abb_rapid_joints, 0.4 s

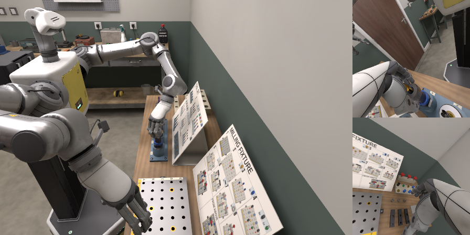R joints 45 133 -61 109 -82 43 -141, 413 -618 294, 0 0 -100, 81 -59 0, 104, tips 9 -10 133, 25 112 135, 7 113 135, -11 113 131. L joints 100 27 -103 83 -33 51 100, 491 -130 155, 0 2 -100, 60 80 2, 49, tips 13 -18 134, 25 -83 136, 7 -83 136, -11 -83 131. Torso joints 688. Base. Camera 504 -904 735, 8 83 -55, 100 -10 0
T_ROB_R: MoveAbsJ [45.4,133.3,-61.0,108.6,-81.6,43.4,-141.1], vmax, fine, tool0;
T_ROB_R: g_MoveTo 103.7;
T_ROB_R: Set_thumb [8.8,-10.0,133.1];
T_ROB_R: Set_index [24.9,112.3,134.9];
T_ROB_R: Set_middle [6.5,112.7,135.3];
T_ROB_R: Set_ring [-11.4,113.1,131.3];
T_ROB_L: MoveAbsJ [99.6,27.0,-103.5,83.1,-32.5,50.5,99.6], vmax, fine, tool0;
T_ROB_L: g_MoveTo 48.8;
T_ROB_L: Set_thumb [13.3,-18.4,134.3];
T_ROB_L: Set_index [24.9,-83.3,135.8];
T_ROB_L: Set_middle [7.0,-83.5,135.8];
T_ROB_L: Set_ring [-11.2,-83.3,131.1];
Set_torso [687.8];
Set_base [0.0,0.0,0.0];

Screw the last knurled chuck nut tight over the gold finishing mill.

T_ROB_R: MoveAbsJ [45.3,133.1,-60.8,108.5,-81.7,43.5,-141.0], vmax, fine, tool0;
T_ROB_L: MoveAbsJ [109.7,31.5,-115.9,98.9,-34.8,18.0,134.9], vmax, fine, tool0;
T_ROB_L: g_MoveTo 48.9;
T_ROB_L: Set_thumb [12.9,-18.0,134.2];
T_ROB_L: Set_index [24.9,-82.9,135.8];
T_ROB_L: Set_middle [7.0,-82.9,135.7];
T_ROB_L: Set_ring [-11.2,-83.1,131.0];
